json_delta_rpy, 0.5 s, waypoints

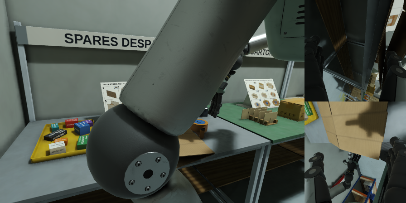R 389 -149 1049, 28 46 -84, -43 -73 -54, 126, tips 0 -76 145, 23 74 147, 0 75 146, -23 74 147. L 326 106 783, 73 -54 -41, 33 -25 91, 126, tips 0 75 145, 23 -74 147, 0 -74 147, -23 -74 147. Base. Camera 17 515 1247, 70 -67 -25, -68 -73 3

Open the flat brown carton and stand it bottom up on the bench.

{"right": {"position": {"x": 0.7, "y": 0.5, "z": -0.6}, "thumb": {"thumb_x": 0.0, "thumb_y": -0.1, "thumb_z": 0.0}, "index": {"index_x": 0.0, "index_y": 0.3, "index_z": 0.2}, "ring": {"ring_x": 0.0, "ring_y": -0.7, "ring_z": 0.6}}, "left": {"position": {"x": 2.8, "y": 1.0, "z": 10.2}, "rotation": {"roll": 0.4, "pitch": 0.7, "yaw": 0.0}, "thumb": {"thumb_x": 0.0, "thumb_y": -3.9, "thumb_z": 0.0}, "index": {"index_x": 0.0, "index_y": 4.0, "index_z": 0.0}, "middle": {"middle_x": 0.0, "middle_y": 4.0, "middle_z": 0.0}, "ring": {"ring_x": 0.0, "ring_y": 4.0, "ring_z": 0.0}}}
